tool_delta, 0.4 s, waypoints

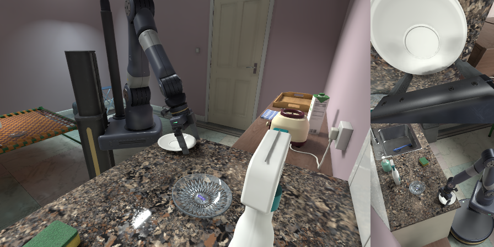R 24 329 613, 33 94 -13, 37 0 93, 110. Camera 351, 0 38 93, 100 0 0

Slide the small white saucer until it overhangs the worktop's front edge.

R535500487500500500500
